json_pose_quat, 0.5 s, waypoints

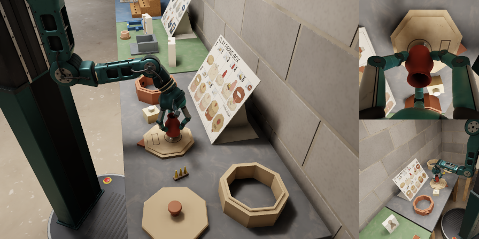R 375 108 82, -1 2 -100, -100 -2 1, 50, tips 0 -32 152, 28 16 152, -30 17 152. Base. Camera 668 -616 725, -27 74 -62, 94 34 -1
{"arm": {"position": [0.375, 0.108, 0.082], "rotation": [0.004, -0.714, 0.700, 0.008], "gripper": 0.050, "thumb": [0.000, -0.032, 0.152], "index": [0.028, 0.016, 0.152], "middle": [-0.030, 0.017, 0.152]}, "base": [0.000, 0.000, 0.000]}

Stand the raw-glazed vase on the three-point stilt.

{"arm": {"position": [0.376, 0.108, 0.076], "gripper": 0.035, "thumb": [0.000, -0.026, 0.150], "index": [0.021, 0.014, 0.150], "middle": [-0.022, 0.015, 0.150]}}
